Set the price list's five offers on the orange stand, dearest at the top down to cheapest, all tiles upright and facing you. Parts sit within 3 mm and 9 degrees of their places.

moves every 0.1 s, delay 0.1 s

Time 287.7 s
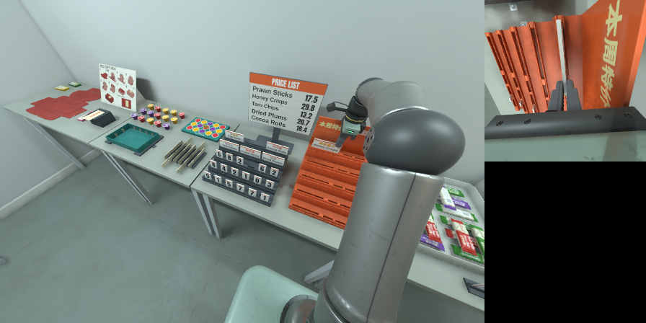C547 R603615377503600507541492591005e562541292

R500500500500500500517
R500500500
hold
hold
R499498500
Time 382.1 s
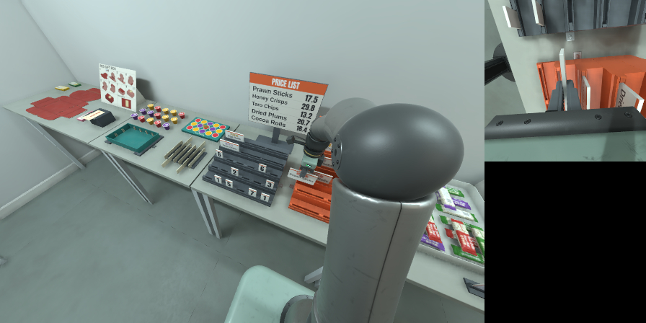C547 R570638350500600500541500591005e543532278

R524515478
R514515488
R506512495
R502507499
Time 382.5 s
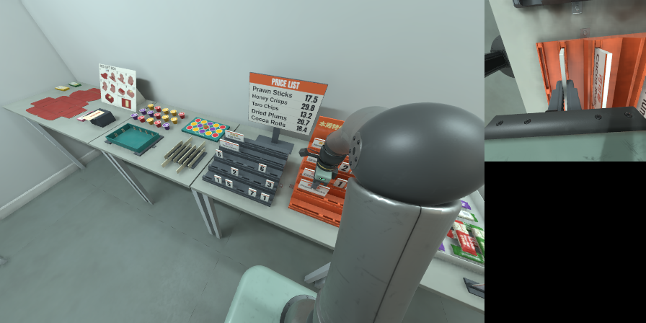C547 R577644344500600500541500591005e545532278

hold
hold
hold
R499504500
R499509500
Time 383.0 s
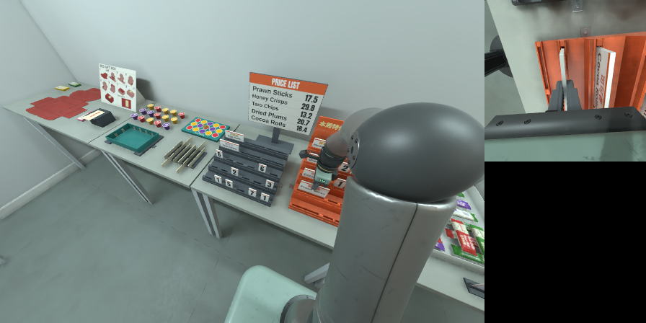C547 R577645344500600500541500591005e545532279

R499513501
R500513500
R500508500
hold
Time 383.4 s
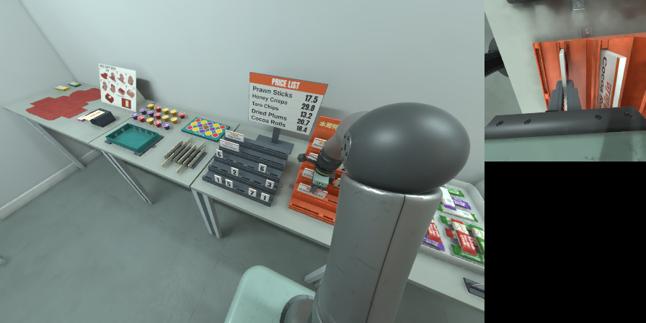C547 R577650344500600500541500591005e545534282

R500500500
hold
R500500500500500500517
hold
hold
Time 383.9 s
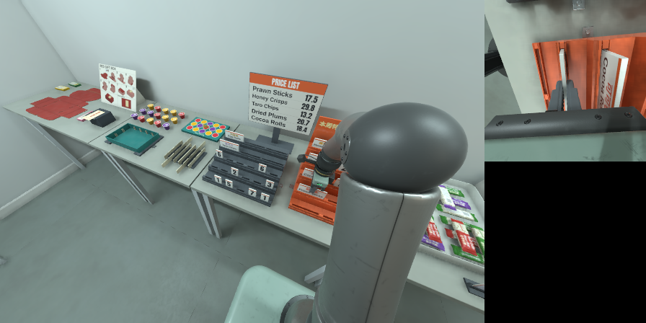C547 R577650344500600500541500591022e545534282

hold
R500498500
R499488500
R495478501
R482475504
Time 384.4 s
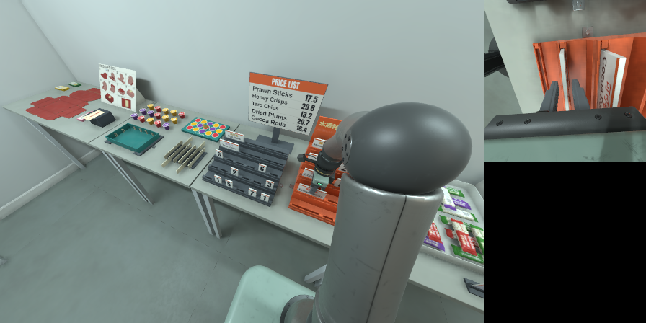C547 R577647344500600500541500591022e545532279

R467478508
R456487510
R450496511e482500498
R448502512e480503502
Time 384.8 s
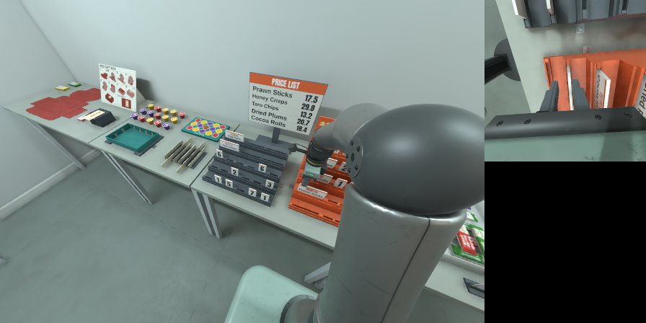C547 R561639347500600500541500591022e540530275

R448505512e481505505
R449506512
R449507512
R449507512
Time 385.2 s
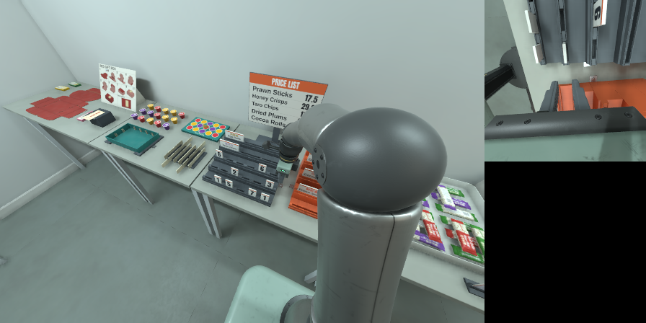C547 R538641352500600500541500591022e531533278

R449507512
R448506511
R448507511e475512509
R449507512e473514509
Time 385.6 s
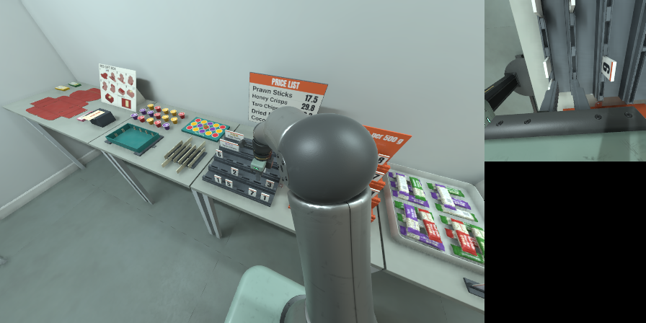C547 R515644357500600500541500591022e521538282

R449507512
R449507512
R449508512
R450513511
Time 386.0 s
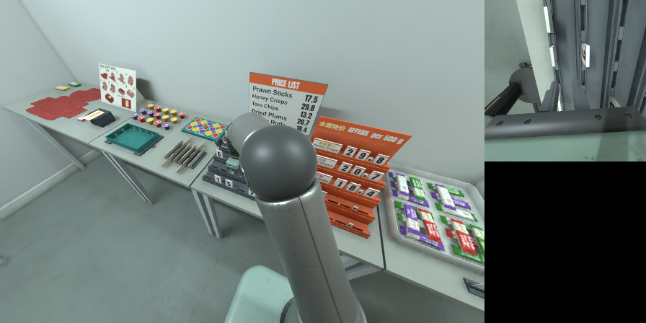C547 R490648363500600500541500591022e511546287

R453517510
R465522509
R478525505e483519509
R490521502
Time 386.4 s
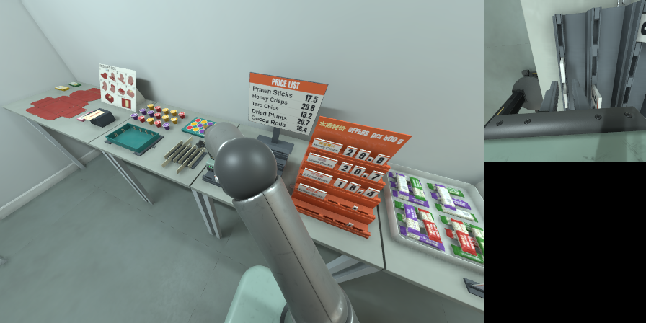C547 R475656366500600499541500591022e502556292

R497514501
R500507500
hold
hold
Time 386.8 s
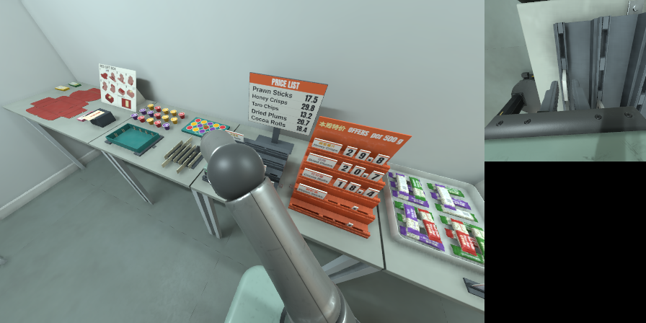C547 R473661367500600500541500591022e500557293

hold
R501500500500500500478
hold
hold
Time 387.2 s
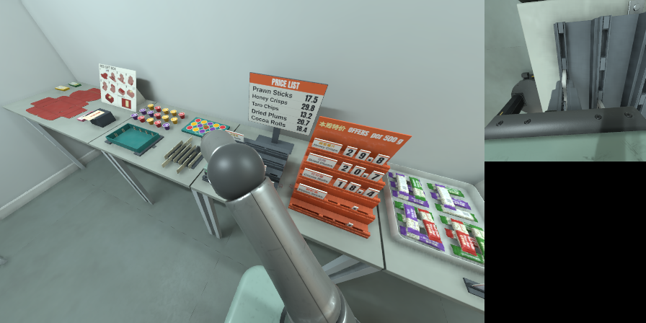C547 R473661367500600500541500591005e500557293

hold
R500498501
R500490501
R500479500
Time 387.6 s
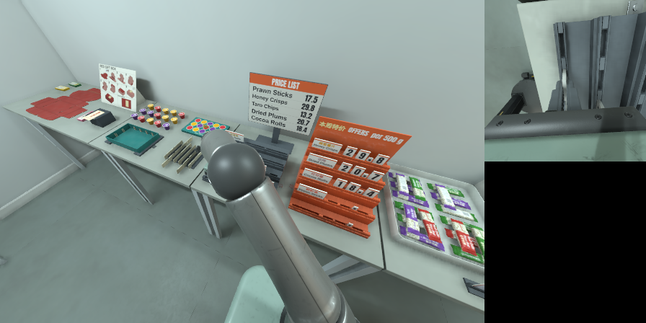C547 R473659367500600500541500591005e501557293

R504467498
R510459497
R521458494
R532462491
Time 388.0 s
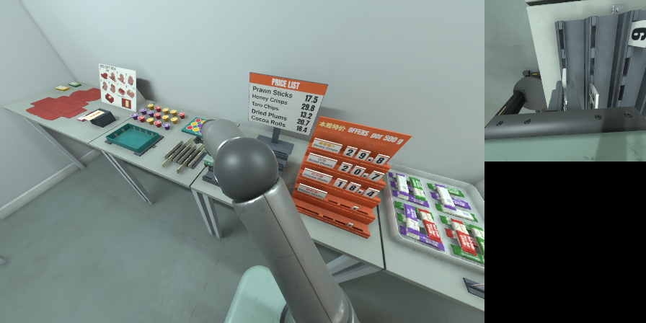C547 R478643365500600500541500591005e507548287

R542469489e523476481
R547476488e523478481
R549483487
R551488487
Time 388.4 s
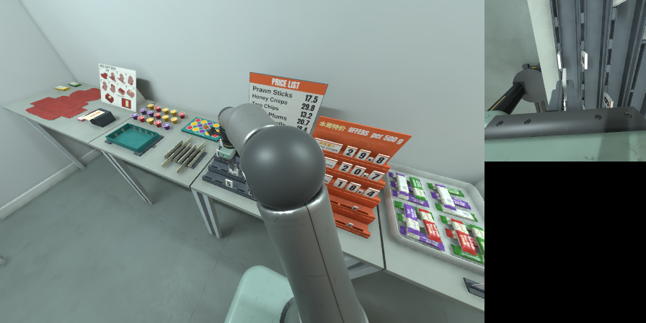C547 R501631360500600500541500591005e518538279

R552492486
R552494486
R552495486
R552496486
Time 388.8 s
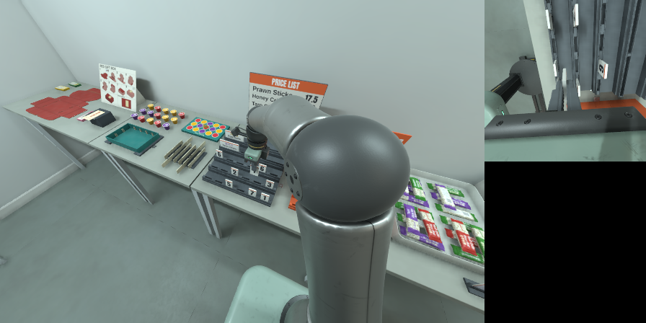C547 R521629354500600500541500591005e529531273

R552496486e517492487
R552496486
R552496486
R553496486
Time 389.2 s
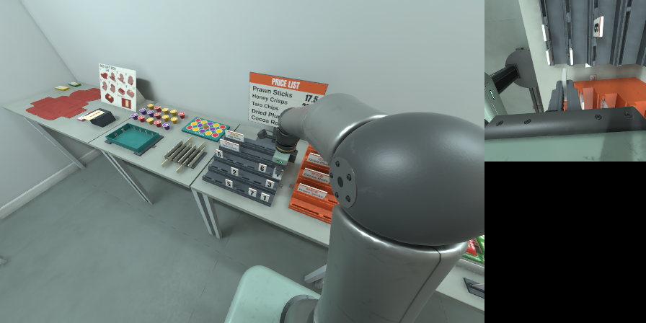C547 R544627348500600500541500591005e537528267

R552496487
R552496487
R553498486
R553500485
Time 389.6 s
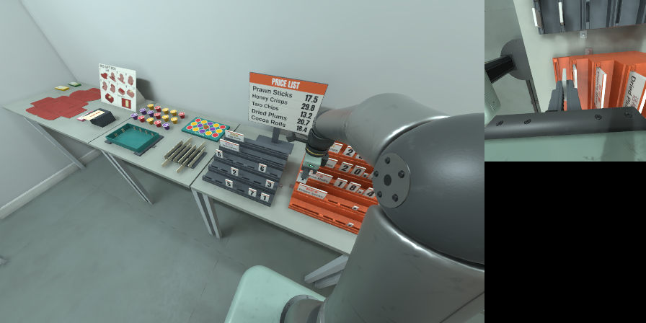C547 R568625342500600500541500591005e544526265

R552504486
R550510487e507503510
R547519488e506505517
R542526489e508507521
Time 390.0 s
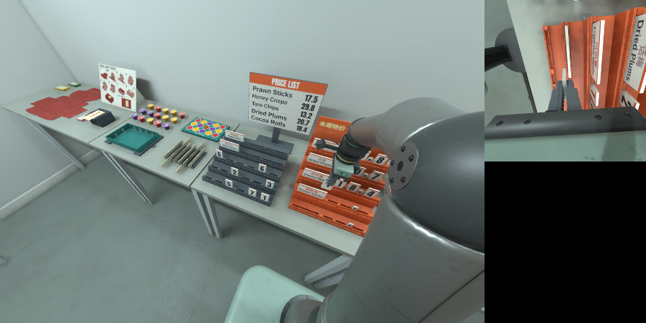C547 R590630336500600500540500591005e548528269

R530531492
R516531496
R506524499
R502516499
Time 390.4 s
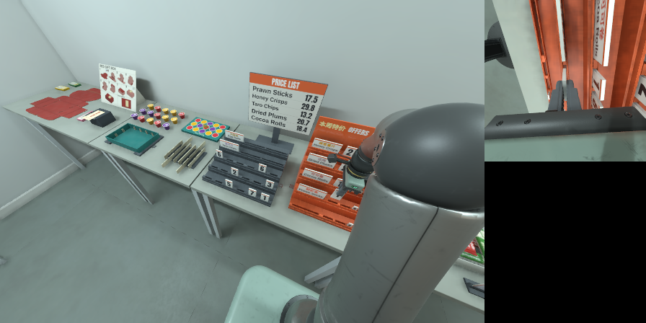C547 R599643334500600500541500591005e551531278

R500508500
hold
hold
hold
R500504500
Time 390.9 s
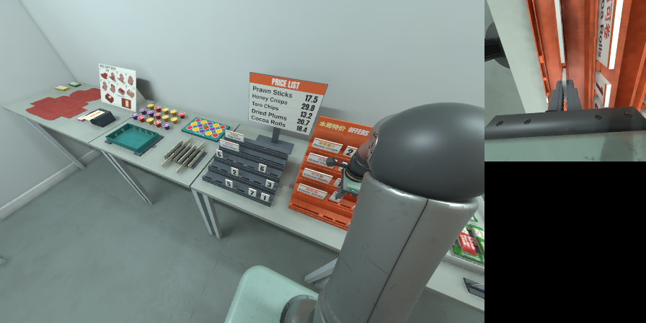C547 R599645334500600500541500591005e552532279

R501508500
R501512500
R500514500
R499509500
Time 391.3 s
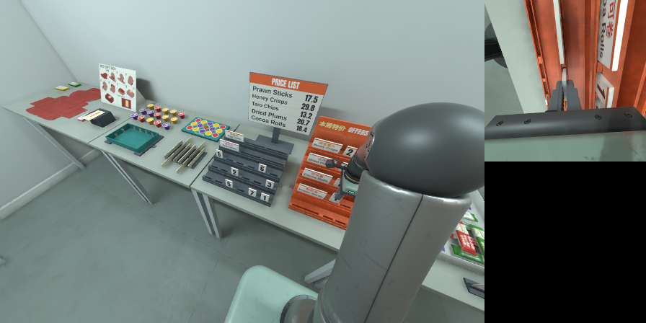C547 R599649334500600500541500591005e552534282

R499503500
hold
hold
R500500500500501500517
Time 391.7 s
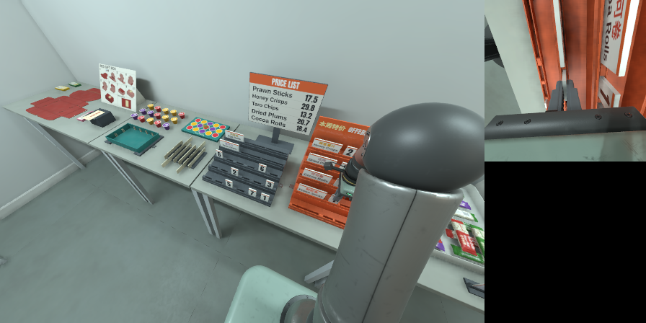C547 R599650334500600500541500591005e552534282

hold
hold
hold
R500498500
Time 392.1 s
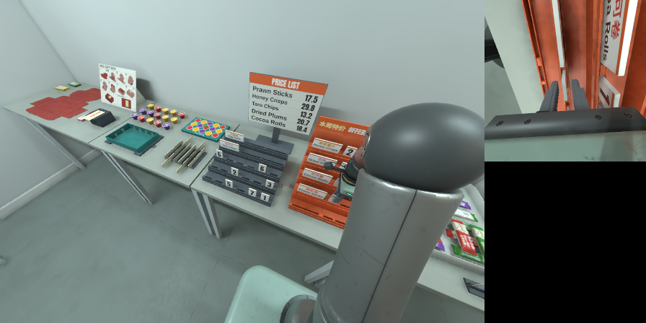C547 R599650334500600500541500591022e552534282

R499488500
R495478501
R480475504
R464478507
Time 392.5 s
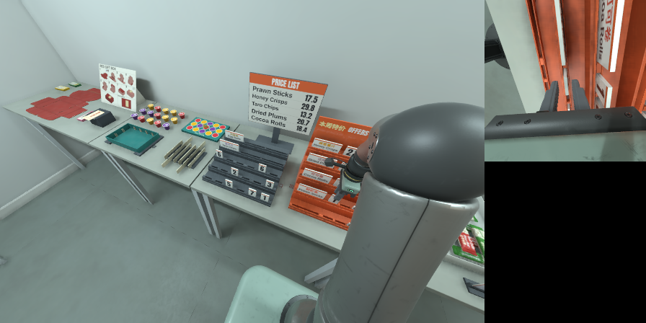C547 R595643335500600500541500591022e550531276

R452486508e482493482
R448494509e482496488
R446501509e484497493
R446504509
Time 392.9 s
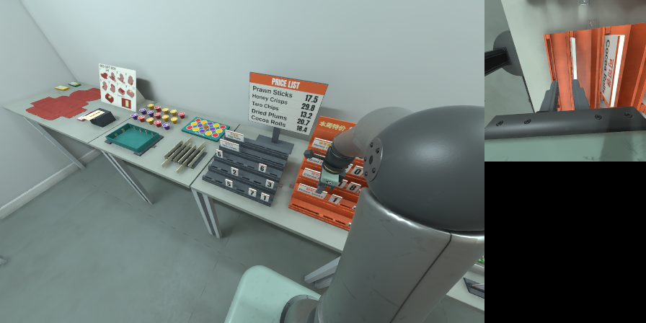C547 R570639339500600500541500591022e543529270

R446506510
R447508510
R447509509
R447510509
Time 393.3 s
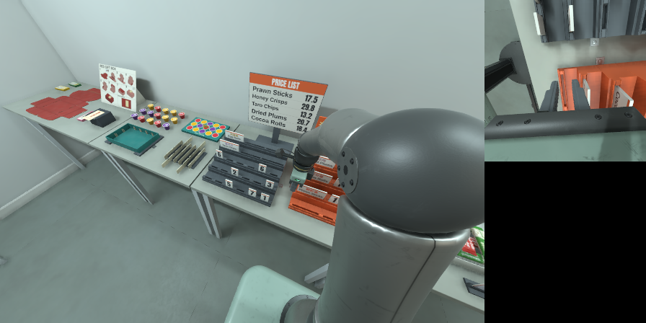C547 R546643343500600500541500591022e536529271

R448512510
R448514510e476509510
R449518509e473512512
R453521508e475513513
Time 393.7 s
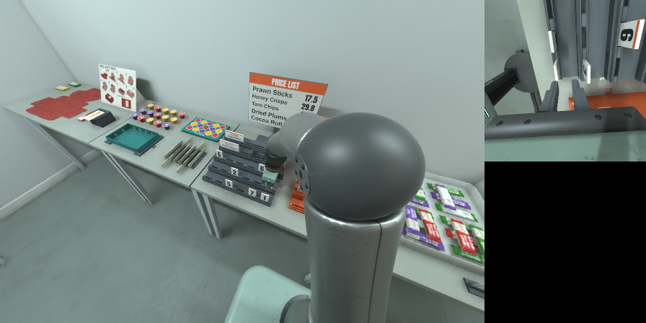C547 R526649346500600500541500591022e526534276

R464524506e479513514
R476526504
R489522502
R497515501
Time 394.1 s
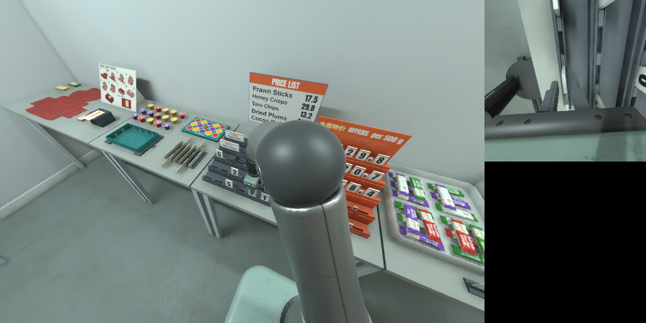C547 R514659348500600500541500591022e519539282

R500507500
hold
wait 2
R500500500
R500500500500500500478
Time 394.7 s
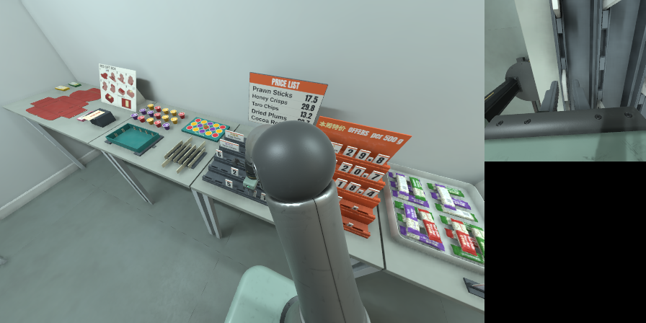C547 R514661348500600500541500591022e518540283

hold
hold
hold
R500498500
R500490500
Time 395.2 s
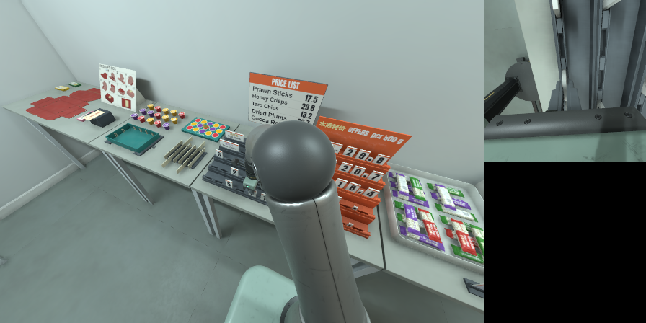C547 R514661348500600500541500591005e518540283

R500480500
R503469499
R508461498
R520461496
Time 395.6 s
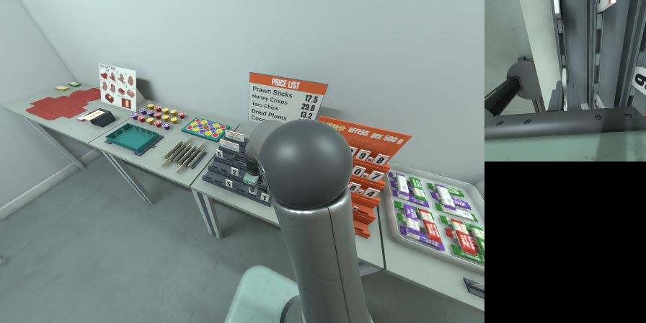C547 R516648348500600500541500591005e523535276

R532467494
R542478491
R548487490e519491486
R550491490e516493489
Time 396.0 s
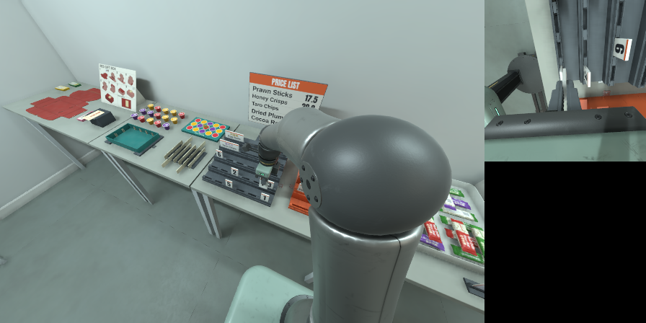C547 R530638345500600500541500591005e532529269

R549492490
R550492489
R550492489
R550492489
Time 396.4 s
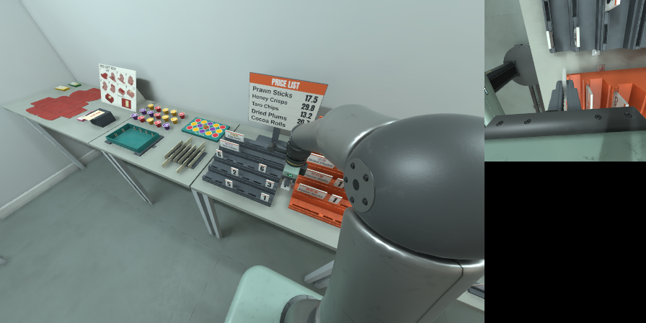C547 R555634340500600500541500591005e540527265

R550492490
R550491490
R550491490
R549492490
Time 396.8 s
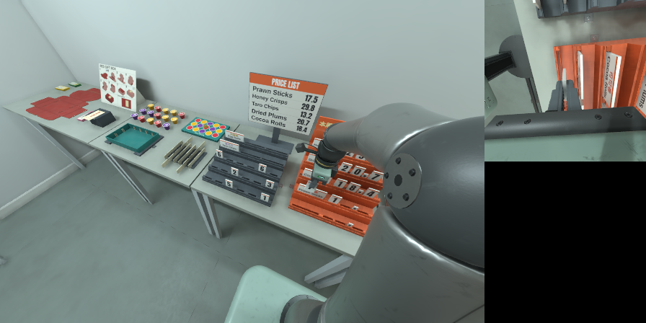C547 R575630336500600500541500591005e546526264

R550493490e507502506
R550493490e507503509
R548497490e509504512
R543512491e510507520
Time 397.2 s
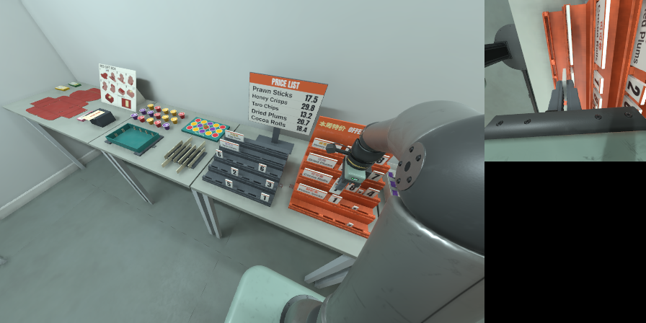C547 R597627332500600500541500591005e550527267

R534528493
R521534497
R509532498
R502524499
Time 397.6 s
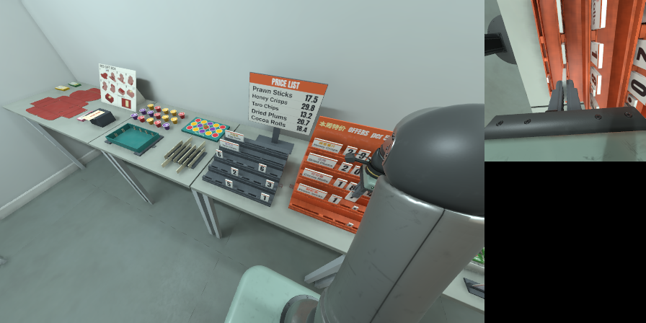C547 R609639329500600500541500591005e554532278

R500515500
R500507500
hold
hold
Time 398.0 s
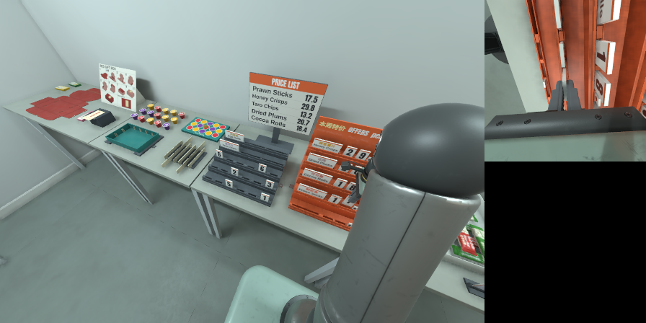C547 R610645329500600500541500591005e555533280

hold
R500504500
R500509500
R500513500
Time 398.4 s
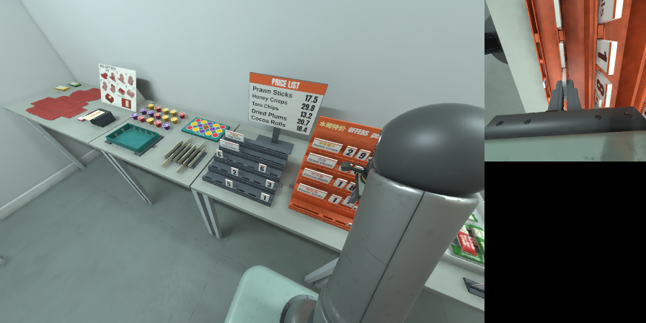C547 R610647329500600500541500591005e555534281

R500513500
R500509500
hold
hold
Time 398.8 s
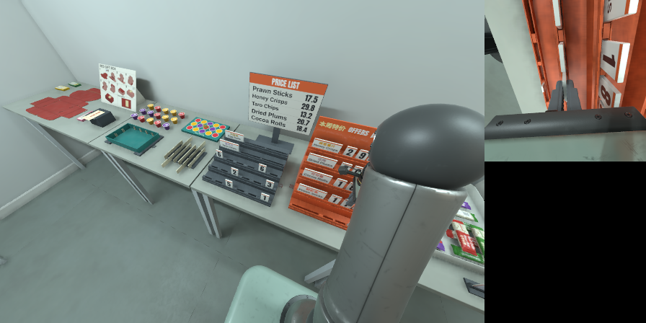C547 R610650329500600500541500591005e556535284

hold
R500500500500500500517
hold
hold
hold
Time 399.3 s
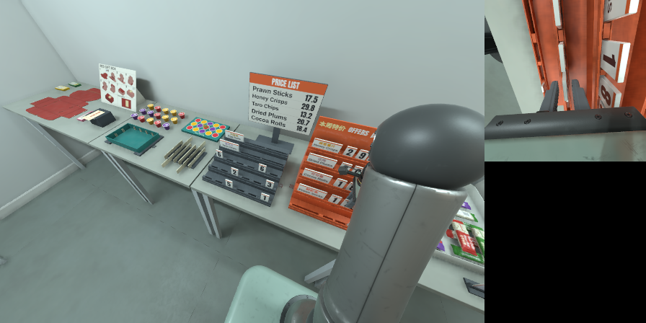C547 R610650329500600500541500591022e556535284

R499494501
R498483501e493495491
R490475502e489491485
R475474506e486489479
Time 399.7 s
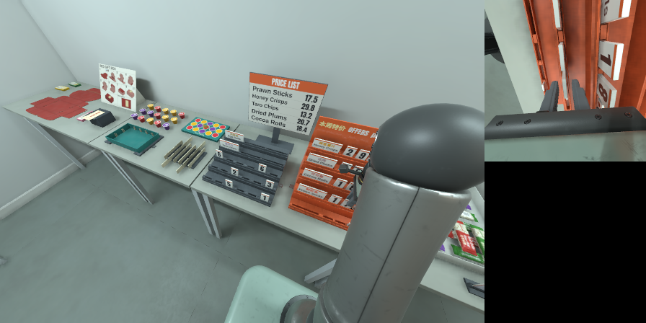C547 R608644329500600500541500591022e553533280

R462481510e484490480
R454491512e483493484
R451498513500500500500e484495489
R450502513e485497493
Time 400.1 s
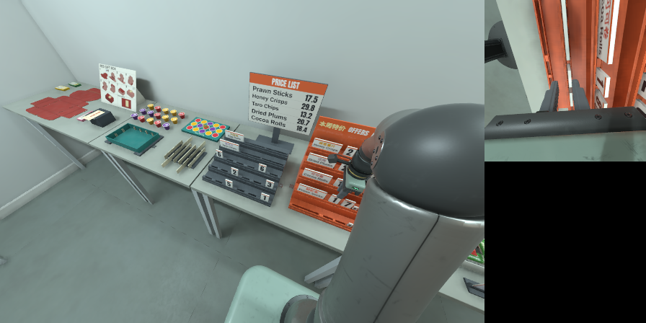C547 R592638334500600500541500591022e546529272

R450505513e485499497
R450506514
R450506514
R450505513
